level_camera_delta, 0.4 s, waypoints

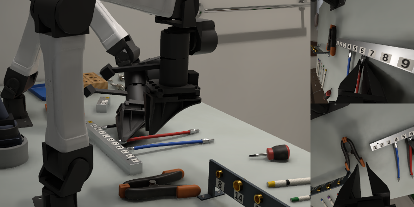R -3 358 983, -2 100 -1, -30 0 95, 21. L -70 457 1170, 9 69 -72, -32 70 63, 12. Camera 1278, 1 30 95, 100 -2 0

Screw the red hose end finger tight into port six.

R500500500500500500501 L497497500506500505513
